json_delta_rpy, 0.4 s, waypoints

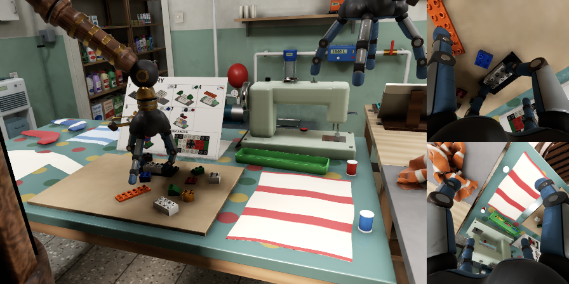R 648 -362 1102, 0 0 -100, 0 100 0, 195, tips 0 -110 179, 109 0 179, 0 109 179, -109 0 179. L 553 210 804, -2 0 -100, -20 98 0, 57, tips 0 38 177, 128 0 172, 0 -39 177, -115 0 177. Camera -168 -441 1225, 80 48 -35, 49 -87 -5

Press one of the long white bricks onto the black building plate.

{"right": {"position": {"x": 0.1, "y": 0.4, "z": 0.1}, "rotation": {"roll": 0.1, "pitch": 0.0, "yaw": -0.1}, "thumb": {"thumb_x": 0.0, "thumb_y": 0.1, "thumb_z": 0.0}}, "left": {"position": {"x": -1.0, "y": -0.5, "z": -9.4}, "rotation": {"roll": 0.0, "pitch": 0.1, "yaw": 0.0}, "grip": 0.21, "thumb": {"thumb_x": 0.0, "thumb_y": -19.0, "thumb_z": -8.6}, "index": {"index_x": 1.8, "index_y": 0.0, "index_z": -0.5}, "middle": {"middle_x": 0.4, "middle_y": 28.4, "middle_z": -12.8}, "ring": {"ring_x": -0.1, "ring_y": 0.0, "ring_z": -0.1}}}
